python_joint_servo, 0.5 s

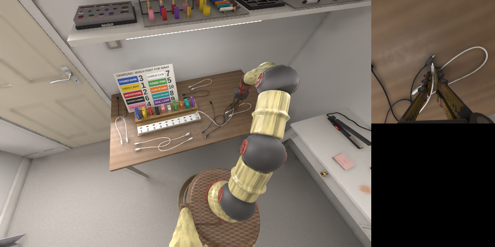R joints 17 36 21 75 0 48 169, 680 -200 24, -1 0 -100, -11 -99 0, 7. Torso joints 133. Base. Camera 47 189 828, 51 0 -86, 1 -100 0
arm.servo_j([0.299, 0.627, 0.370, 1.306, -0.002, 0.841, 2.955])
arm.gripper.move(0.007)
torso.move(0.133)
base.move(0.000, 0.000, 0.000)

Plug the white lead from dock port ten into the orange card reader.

arm.servo_j([0.288, 0.595, 0.367, 1.326, -0.002, 0.856, 2.893])
arm.gripper.move(0.000)
